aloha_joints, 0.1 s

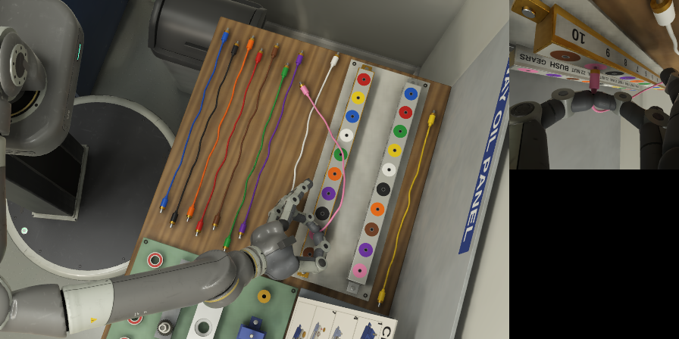R joints 89 96 69 104 123 -23 50, 659 -174 67, 70 46 -55, -55 84 0, 0, tips 0 -12 158, 30 94 176, 0 8 161, -30 94 176. Torso joints 873. Base. Camera 540 -367 1408, -2 23 -97, 100 9 0
[1.551, 1.676, 1.196, 1.823, 2.145, -0.393, 0.875, 0.00, 0.000, -0.012, 0.158, 0.030, 0.094, 0.176, 0.000, 0.008, 0.161, -0.030, 0.094, 0.176, 0.873, 0.000, 0.000, 0.000]

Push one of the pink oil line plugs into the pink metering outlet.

[1.545, 1.694, 1.184, 1.807, 2.139, -0.395, 0.864, 0.00, 0.000, -0.004, 0.153, 0.030, 0.095, 0.176, 0.000, -0.007, 0.152, -0.030, 0.094, 0.176, 0.872, 0.000, 0.000, 0.000]
